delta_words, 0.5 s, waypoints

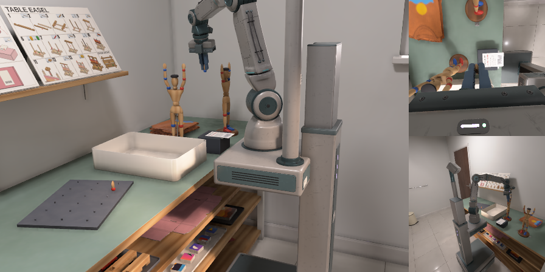R -4 188 1802, 10 97 22, 92 0 -39, 7. Base. Camera 564, -1 27 96, 100 3 0

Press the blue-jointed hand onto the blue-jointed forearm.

R right 83 up 39 away 174 cw 2 close 7 B500500500
